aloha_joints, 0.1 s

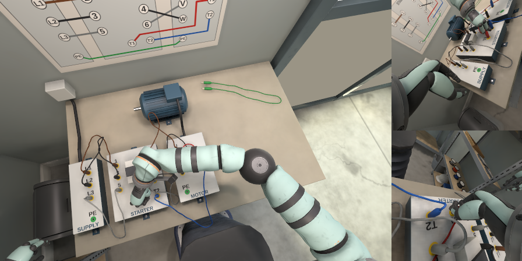R joints 102 2 -85 59 -69 71 91, 369 220 75, 0 1 -100, -68 73 1, 0, tips 30 55 86, 17 35 53, 4 34 53. L joints 68 142 -83 122 159 -47 -45, 299 479 178, 1 0 -100, -88 48 0, 10, tips 13 -23 104, 13 -55 106, 6 -37 62. Torso joints 232. Base. Camera 331 86 781, 30 -14 -94, -27 -96 6
[1.182, 2.471, -1.457, 2.124, 2.780, -0.823, -0.791, 0.13, 0.013, -0.023, 0.104, 0.013, -0.055, 0.106, 0.006, -0.037, 0.062, 1.776, 0.036, -1.481, 1.036, -1.205, 1.241, 1.595, 0.00, 0.030, 0.055, 0.086, 0.017, 0.035, 0.053, 0.004, 0.034, 0.053, 0.232, 0.000, 0.000, 0.000]

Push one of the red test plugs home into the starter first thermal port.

[1.183, 2.470, -1.457, 2.120, 2.783, -0.827, -0.792, 0.13, 0.013, -0.023, 0.104, 0.013, -0.055, 0.105, 0.006, -0.037, 0.062, 1.763, 0.022, -1.496, 1.024, -1.213, 1.232, 1.590, 0.00, 0.030, 0.056, 0.086, 0.017, 0.035, 0.054, 0.004, 0.034, 0.054, 0.231, 0.000, 0.000, 0.000]
